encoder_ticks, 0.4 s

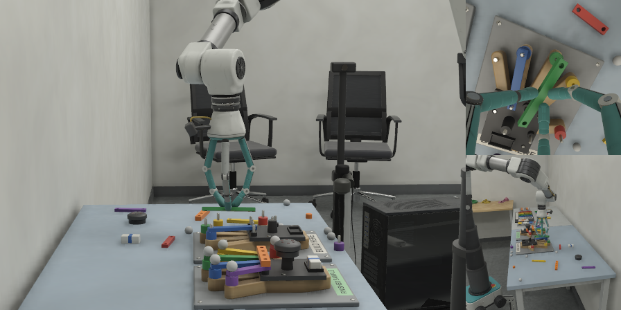R joints 68 70 -101 97 -102 62 -17, 400 -375 97, -4 0 -100, -68 -74 3, 14, tips 0 -15 199, 11 7 199, -11 7 199. Torso joints 532. Base. Camera 1352 867 458, -60 -78 -16, -79 61 0
2817,2847,903,3146,892,2750,1851,14,0,-15,199,11,7,199,-11,7,199,532,0,0,2048

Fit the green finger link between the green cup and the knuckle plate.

2828,2818,883,3118,902,2769,1852,14,0,-14,199,10,7,199,-11,7,199,531,0,0,2048
